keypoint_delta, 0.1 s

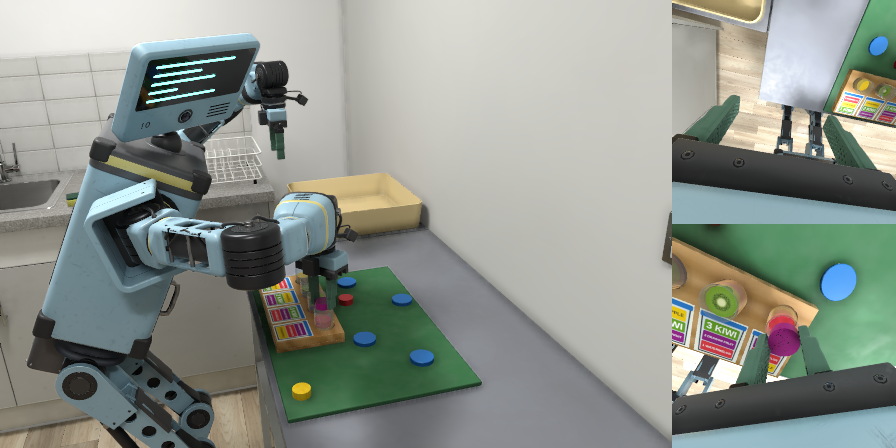R -53 618 1167, 0 100 -1, 79 0 -61, 34. L -180 391 1638, 0 100 0, 25 0 -97, 100. Base. Camera 717, -1 35 94, 100 4 0

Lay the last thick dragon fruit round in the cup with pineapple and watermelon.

R500505502503500498496500504 L500500499 B500500500
